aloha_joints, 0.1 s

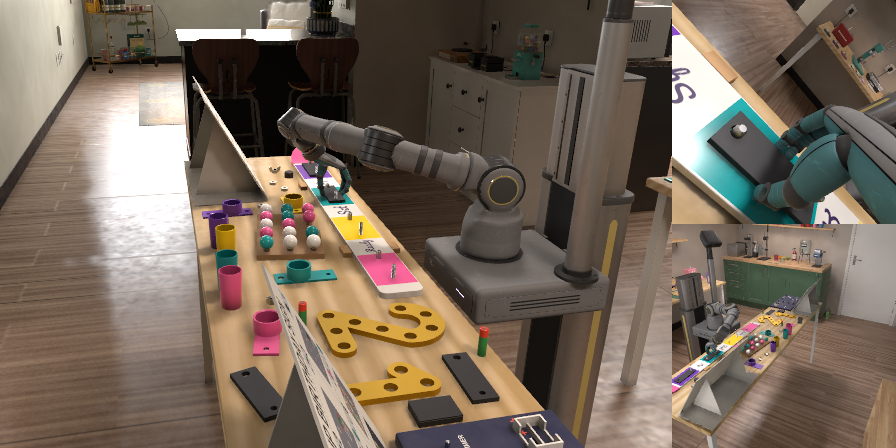R joints 12 74 -77 60 34 101 108, 329 -374 25, -1 2 -100, -100 0 1, 37, tips 12 12 105, 17 61 105, 3 62 105. Torso joints 429. Base. Camera 750 1253 589, -24 -90 -36, -97 25 2
[0.206, 1.288, -1.343, 1.054, 0.596, 1.755, 1.878, 0.46, 0.012, 0.012, 0.105, 0.017, 0.061, 0.105, 0.003, 0.062, 0.105, 0.429, 0.000, 0.000, 0.000]

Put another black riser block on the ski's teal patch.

[0.202, 1.289, -1.343, 1.055, 0.590, 1.751, 1.867, 0.48, 0.012, 0.011, 0.105, 0.017, 0.062, 0.105, 0.003, 0.063, 0.105, 0.429, 0.000, 0.000, 0.000]
